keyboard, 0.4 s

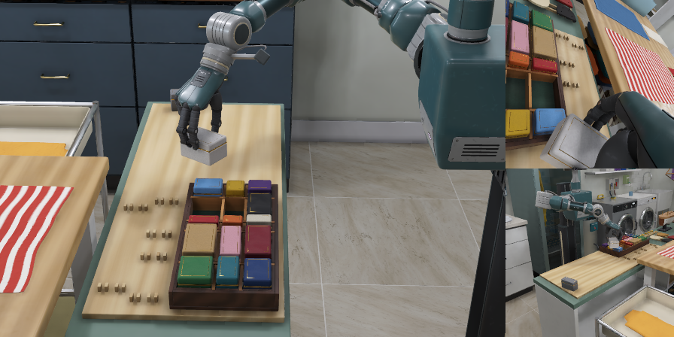R -98 703 1444, 0 100 0, -61 0 -79, 52, tips 15 11 124, 24 78 126, 7 78 125, -10 41 57, -22 41 52. Base. Camera 1647, 0 47 88, 100 -1 0

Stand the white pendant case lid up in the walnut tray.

> d6 f1 s57 e22 x15 ring 0 2 -1
